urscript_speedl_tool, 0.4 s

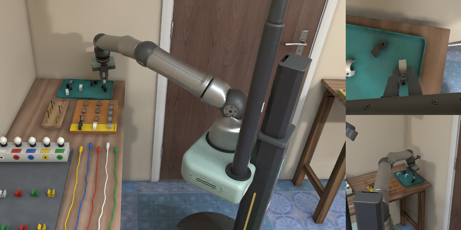R -283 803 1576, -2 97 26, 95 -6 30, 13. Base. Camera 866, 4 53 85, 100 -8 0

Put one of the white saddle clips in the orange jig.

speedl(in_tool([-0.128, -0.040, -0.039, 0.14, -0.22, -1.38]), a=5)
rq_move(238)
set_base([0.000, 0.000, 0.000])
